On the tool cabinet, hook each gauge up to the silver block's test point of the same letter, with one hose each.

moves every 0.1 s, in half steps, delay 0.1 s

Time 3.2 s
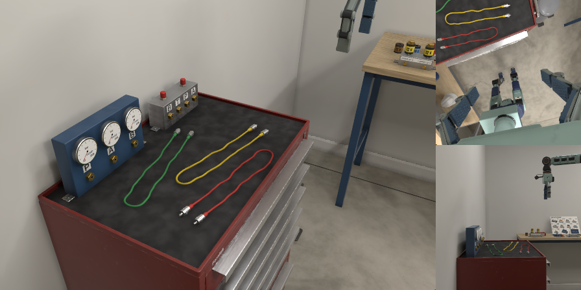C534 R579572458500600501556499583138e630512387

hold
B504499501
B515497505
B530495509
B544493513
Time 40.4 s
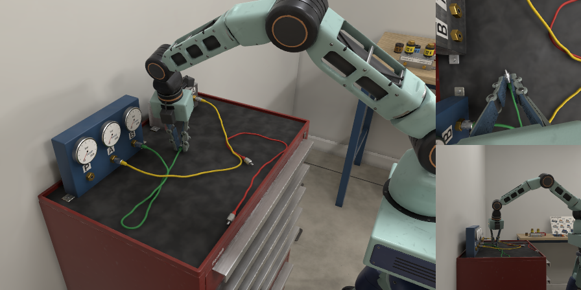C534 R477653480506596526597500477014e538547418

R500460504498470501500
R501466506498466501500
R504470510500464500500
R505474516500462500500
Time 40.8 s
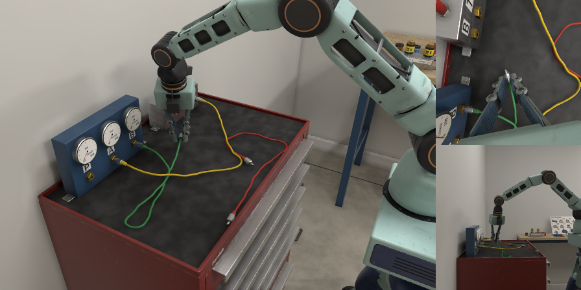C534 R477645482499597526600500501014e544541419

R506478520499462498500
R507482526500462500500
R509490525500464500500
R508492528498464501500
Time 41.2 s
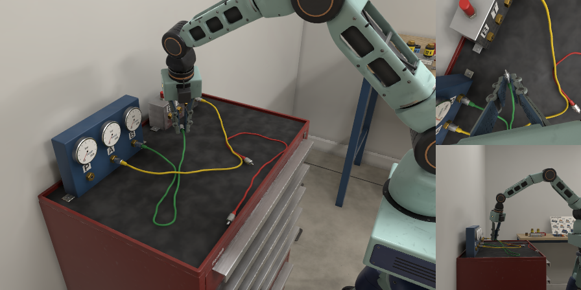C534 R479642486493597525597500526014e548537423

R509496530498462501500
R510500531500462500500
R509504530500464500500
R506504529500462500500
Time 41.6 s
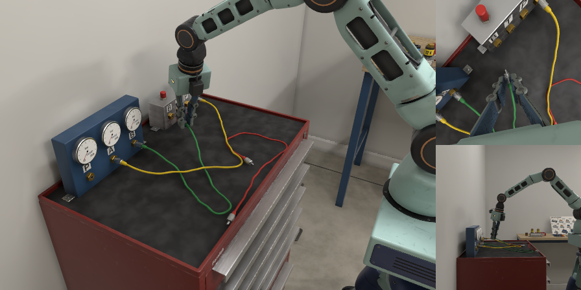C534 R481641492487597522586500552014e553535429

R505506530499462503500
R505508530499462503500
R501512528500462500500
R495514526500464500500
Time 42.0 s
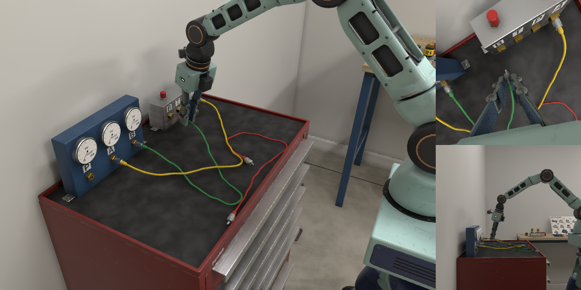C534 R482643500480597517565500576014e558537440

R490516522500470500500
R490518518500476500500
R492510510501486502500
hold
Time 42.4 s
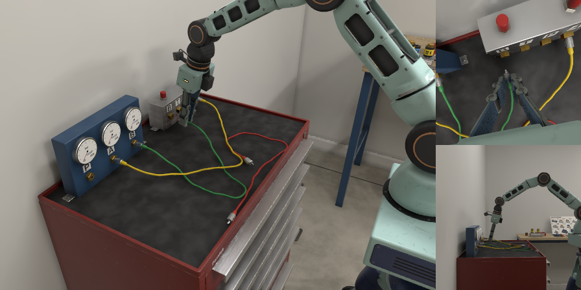C534 R480647504478597513550500587014e558541446

hold
hold
R496500505
R494498509
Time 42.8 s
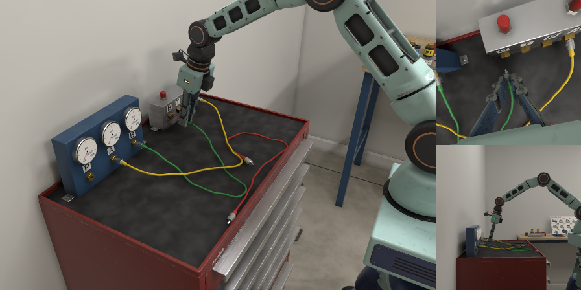C534 R480646504477596513550500587014e558541446

R491498513499498498500
R491500513
R488500515
R487498513
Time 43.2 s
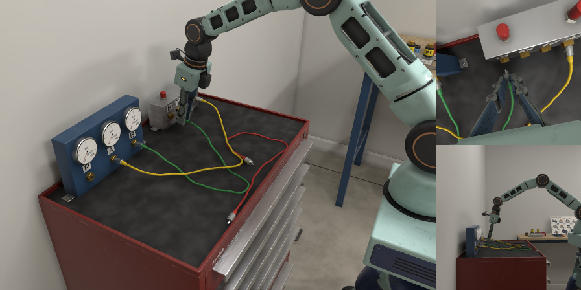C534 R477646507478597513549500587014e557544448

R486498511
R483500511
R482498509501500502500
R482500509502500503500
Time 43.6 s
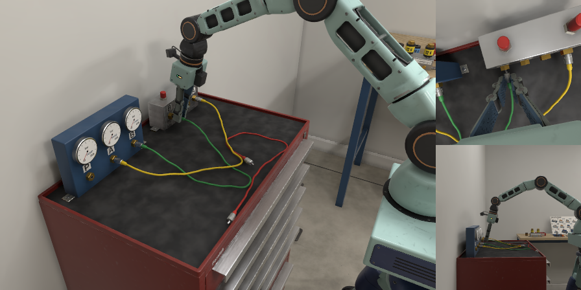C534 R475646509478597512549500587013e555546449

R479498511503500505500
R472498512504500507500
R471498514505500508500
R467496516
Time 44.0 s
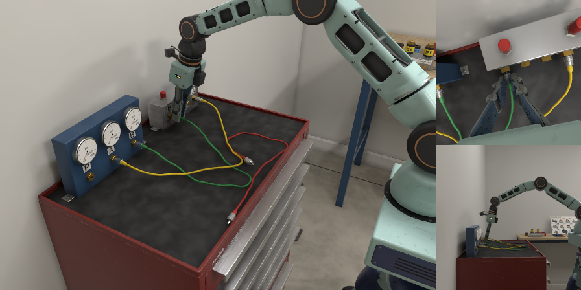C534 R474646509478597513549500587013e554548450

R464496518505498511500
R462496519
R466494517506500510500
R471494514
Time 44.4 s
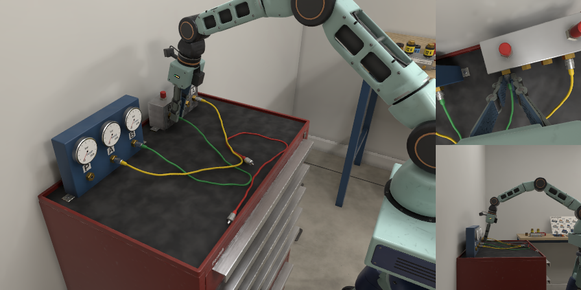C534 R473646510477596512549501587013e553549451

hold
hold
R479494508504500507500
R486496504502500503500
R494496501501500502500
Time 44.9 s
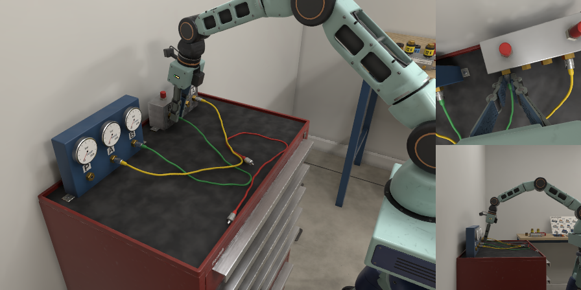C534 R473646510477596513549500587013e553549450

R501498497500500500500
hold
R501498497
hold
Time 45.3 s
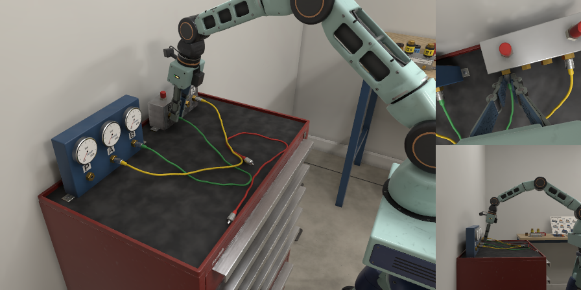C534 R473646510477596513549500587013e554548450

hold
R501498497500500500519
R501496497500498500500
R505480497500490500500
R510468496500480500500
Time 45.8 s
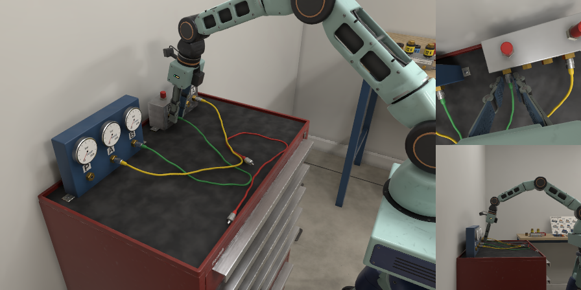C534 R473645509477596513548500588031e554547450

R513464494498472501500
R514468492497466499500
R514472489500462500500
R517478485500460500500
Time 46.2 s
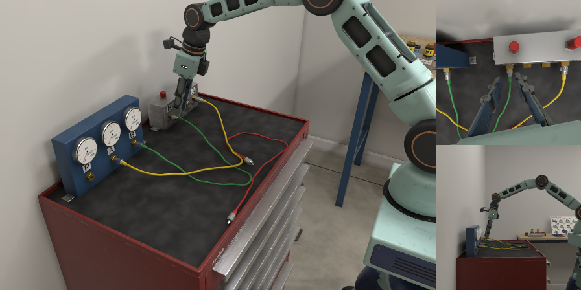C534 R476638508475596507527500596032e559544451

R522482482500460500500
R522486482500462500500
R522490479498464501500
R524496478497462499500
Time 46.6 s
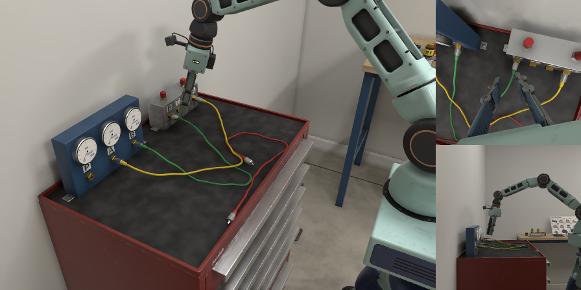C534 R481634503473596499495500600032e566540454

R525498480499462498500
R524500478500462500500
R524500478500462500500
R525500480500462500500
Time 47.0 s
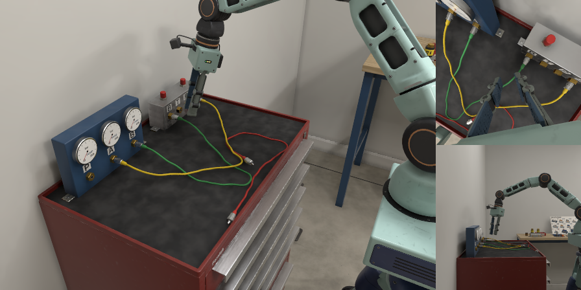C534 R485634499475596493470500595032e570539455

R525500480499462498500
R524500478497462499500
R524500478498462501500
R526500477500462500500
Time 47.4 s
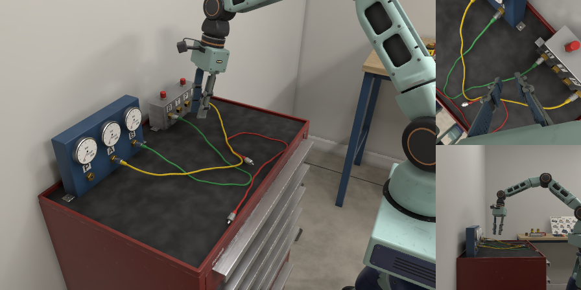C534 R491634495478597485444500583032e573538457

R524498478500462500500
R524500478500462500500
R525502480500462500500
R527500479500462500500
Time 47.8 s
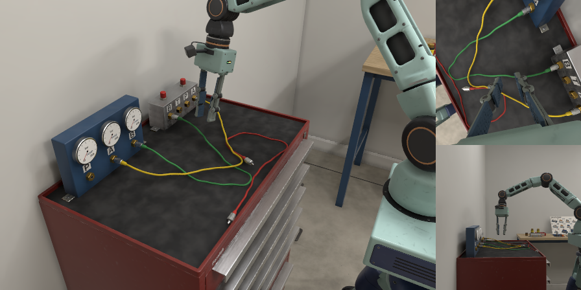C534 R496634490483597480422499563032e576537458

R525500480499462498500
R524502478499462498500
R524504478500462500500
R525504480500464500500
